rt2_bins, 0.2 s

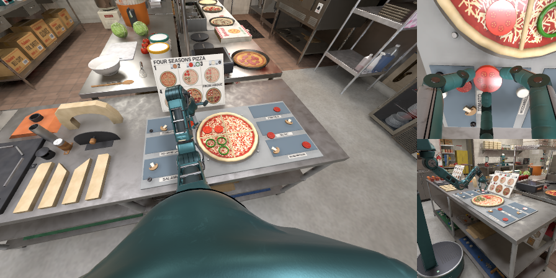R 614 -3 85, 0 0 -100, -88 47 1, 45, tips 0 -29 152, 28 16 152, -26 15 152. Base. Head -10 55. Camera 101 -13 650, 56 -10 -82, -18 -98 0

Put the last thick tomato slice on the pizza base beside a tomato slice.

0 137 93 127 128 127 125 203 128 128 128 128 128 128 128 128 128 128 128 128 128 128
